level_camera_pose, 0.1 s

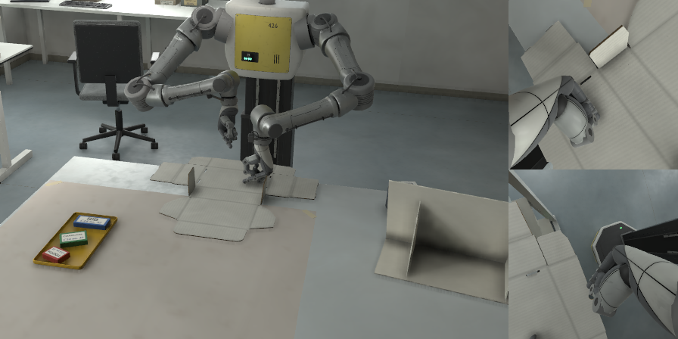R -57 917 2089, 29 66 -69, -26 75 61, 0, tips 23 48 87, 19 52 135, 7 47 80, -11 44 71. L 4 960 1888, -64 76 13, -74 -65 15, 0, tips 22 -48 87, 19 -50 134, 6 -47 80, -11 -43 71. Base. Camera 975, 1 44 90, 100 -3 0
R486729772529566431474575561000t500500500i500500500m500500500r500500500 L501740722436576513426435515000t500500500i500500500m500500500r500500500 B500500500

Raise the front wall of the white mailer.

R492738775525567430478574563000 L501742722436576513426435515000i500498501m501500501
